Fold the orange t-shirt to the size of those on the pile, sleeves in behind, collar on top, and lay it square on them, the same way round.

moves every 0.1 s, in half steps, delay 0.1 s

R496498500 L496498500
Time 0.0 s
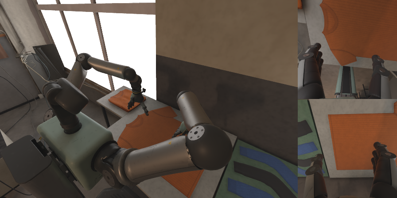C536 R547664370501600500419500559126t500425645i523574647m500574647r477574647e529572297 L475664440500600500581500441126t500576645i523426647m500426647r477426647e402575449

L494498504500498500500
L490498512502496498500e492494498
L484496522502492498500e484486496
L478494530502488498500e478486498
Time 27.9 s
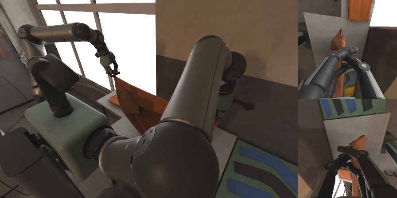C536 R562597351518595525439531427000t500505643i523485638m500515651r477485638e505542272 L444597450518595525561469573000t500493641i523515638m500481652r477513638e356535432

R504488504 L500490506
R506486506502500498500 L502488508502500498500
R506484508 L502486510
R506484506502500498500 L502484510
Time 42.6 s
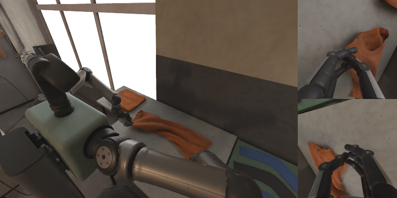C536 R570717360525591534442542430000t500495643i523502646m500508648r477503646e546596282 L450717459525591534558458569000t500492641i523515638m500481652r477513638e384608473

R504486504496500502500
R508480510494500504500t500498501i500502500m500498499r500502500
R510476512492500506500t500496501i500503500m500499499r500503500
R512470516490500508500t500491501i500508500m500504499r500508500
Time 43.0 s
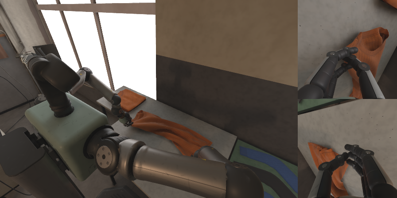C536 R572714362522593530440537429000t500494644i523503646m500509648r477504646e548592287 L450717459525591534558458569000t500493641i523515638m500481652r477513638e384608473

R516468518488500508500t500495501i500504500m500501499r500504500
R516470520486500510500t500494500i500506500m500504499r500505500
R516474522486500510500t500497500r500503500
R518476524488500510500t500495500i500506500m500505500r500506500
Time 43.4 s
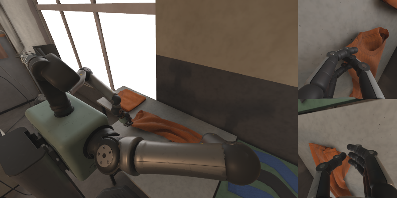C536 R575708366516597521438526426007t500487644i523510646m500511647r477510646e549584299 L450717459525591534558458569000t500493641i523515638m500481652r477513638e384608473

R518478524488500508500t500497500i500503500m500502500r500504500
R516482524488500508500t500495500i500506500m500505500r500506500
R516484526488500508500t500497501i500503501m500502500r500503501
R516488530490500508500t500495501i500506501m500505500r500505501
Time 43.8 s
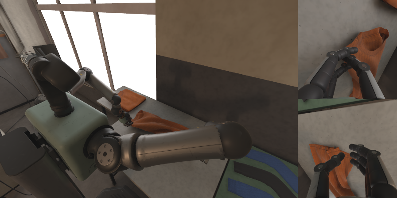C536 R580705372509599512437515424015t500483644i523515646m500516647r477515646e550580312 L450717459525591534558458569000t500492641i523515638m500481652r477513638e384608473

R516490530490500508500t500498500i500503500m500502500r500503500
R514490532490500506500t500495500i500505500m500505500r500505500
R512490534490500506500t500499500i500501500m500501500r500501500
R510492534490500506500t500496500i500504500m500504500r500504500
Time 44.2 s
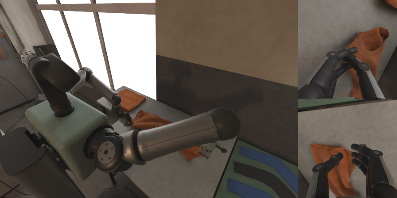C536 R583703379503600505436506423023t500479645i523519647m500520647r477519647e549580326 L450717459525591534558458569000t500493641i523515638m500481652r477513638e384608473

R510494530492500506500t500498500i500502500m500501500r500502500
R506494522496500504500t500495500i500505500m500505500r500505500
R504496514496500502500t500493500i500507500m500507500r500507500
Rt500490500i500510500m500510500r500510500
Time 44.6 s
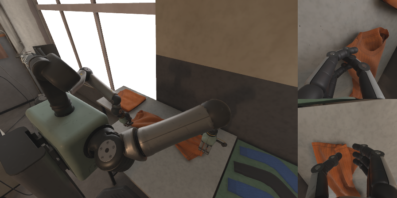C536 R585703384500600500436500423031t500475645i523524647m500524647r477524647e548581335 L450717459525591534558458569000t500493641i523515638m500481652r477513638e384608473

Rt500488500i500511500m500511500r500511500
Rt500490500i500509500m500509500r500509500
hold
R498498500
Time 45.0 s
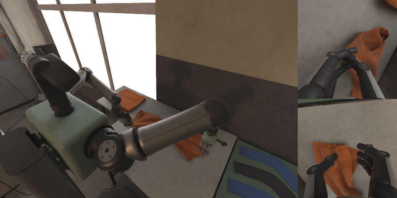C536 R585703384500600500436500423053t500464645i523534647m500534647r477534647e548581335 L450717459525591534558458569000t500493641i523515638m500481652r477513638e384608473

hold
R498502500
R498508500e502518502 Le500506500
R498516498e500526502 Le498508500
